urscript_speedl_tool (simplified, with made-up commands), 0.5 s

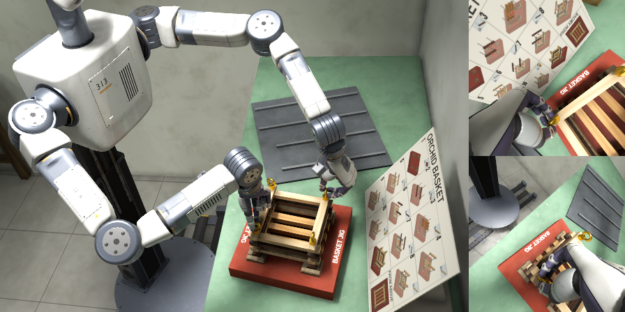R -80 1023 776, 4 88 -47, 8 46 88, 9, tips 15 35 125, 23 55 124, 6 62 127, -10 43 56, -22 42 51. L 126 1023 870, -41 88 23, -83 -46 30, 7, tips 15 -35 124, 24 -59 126, 6 -54 124, -10 -43 56, -22 -42 50. Base. Camera 1198, -9 70 71, 99 12 0

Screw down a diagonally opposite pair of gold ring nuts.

right: speedl(in_tool([0.001, -0.010, -0.010, -0.05, -0.39, -0.76]), a=5)
right: rq_move(208)
right: set_thumb([-0.001, -0.024, 0.004])
right: set_index([0.000, 0.011, 0.001])
right: set_middle([0.000, 0.027, 0.007])
right: set_ring([0.001, 0.001, -0.002])
right: set_little([0.000, 0.000, 0.000])
left: speedl(in_tool([-0.003, 0.013, -0.010, -0.05, 0.39, -0.75]), a=5)
left: rq_move(213)
left: set_thumb([-0.002, 0.027, 0.005])
left: set_index([0.003, -0.022, 0.004])
left: set_middle([0.000, -0.013, 0.002])
left: set_ring([0.000, 0.000, 0.000])
left: set_little([0.000, 0.000, 0.000])
set_base([0.000, 0.000, 0.000])
